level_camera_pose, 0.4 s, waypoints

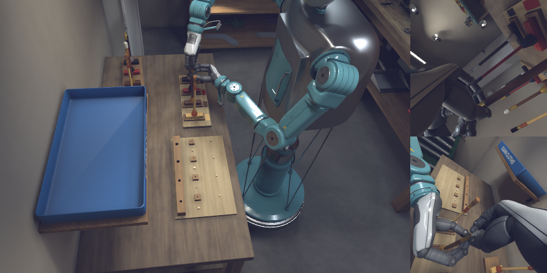R -19 857 1093, 0 100 1, -38 1 -92, 8, tips 16 35 124, 24 55 125, 6 61 126. L -22 901 1112, -99 0 16, -16 11 -98, 5, tips 12 -20 126, 20 -39 113, 5 -41 113. Base. Camera 1104, 3 77 63, 100 -4 0
R495714523500600501462501408008t500500500i500500500m500500500 L494725528401500516484511402005t500500500i500500500m500500500 B500500500

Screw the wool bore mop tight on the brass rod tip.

R496714523501600500419501441000t500510497i499495498m500491496 L495725528401500516485511402000t502478496i499509494m498508494
